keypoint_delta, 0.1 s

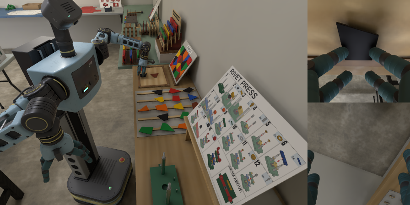R -282 518 319, -1 100 0, 86 0 50, 112, tips 19 -66 131, 19 66 131, -19 66 131, -19 -66 131. L -108 714 1248, -23 97 -2, 11 0 -99, 26, tips 18 21 131, 19 -21 131, -19 -17 130, -19 17 130. Base. Camera 747, 0 63 78, 100 0 0

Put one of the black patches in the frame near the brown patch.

R500500500r500500500 L500505500499501515503501486t500497499i500506499m500500500r500500500 B500500500
